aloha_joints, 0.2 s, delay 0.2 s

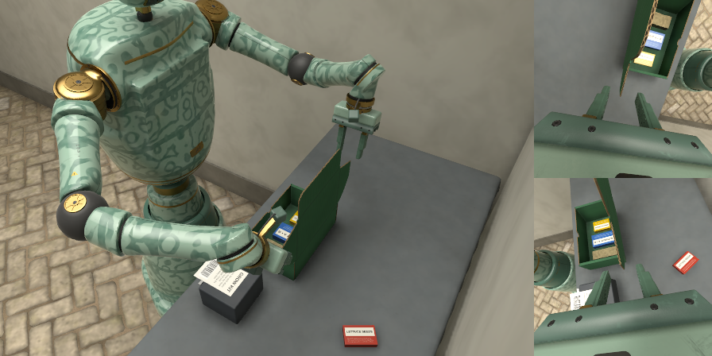R joints 79 48 -76 73 139 -85 -46, 561 -238 988, 3 62 -79, 100 -5 0, 45. L joints 70 15 -40 71 113 -141 1, 575 127 1024, 0 -21 -98, -100 4 0, 45. Torso joints 353. Base. Camera 855 -723 1744, -39 62 -68, 86 51 -3
[1.222, 0.259, -0.701, 1.241, 1.971, -2.453, 0.012, 0.41, 1.378, 0.838, -1.332, 1.268, 2.430, -1.490, -0.800, 0.41, 0.353, 0.000, 0.000, 0.000]

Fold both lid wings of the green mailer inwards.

[1.126, 0.211, -0.674, 1.216, 1.786, -2.341, -0.108, 0.41, 1.308, 0.768, -1.335, 1.259, 2.343, -1.390, -0.822, 0.41, 0.353, 0.000, 0.000, 0.000]
